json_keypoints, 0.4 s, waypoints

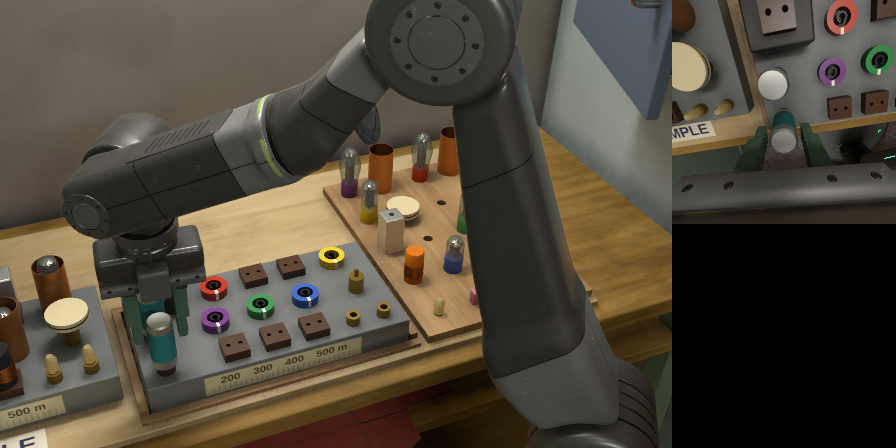R 433 299 922, 0 0 -100, -21 -98 0, 39. Base. Camera -268 468 1575, 70 -40 -59, -49 -87 1
{"arm": {"points": [433.1, 298.7, 1041.6, 439.6, 327.7, 921.7, 427.2, 270.3, 921.5]}, "base": [0.0, 0.0, 0.000]}

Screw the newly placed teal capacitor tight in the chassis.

{"arm": {"points": [433.0, 299.3, 1041.1, 413.0, 320.4, 921.1, 453.4, 277.8, 921.2]}}
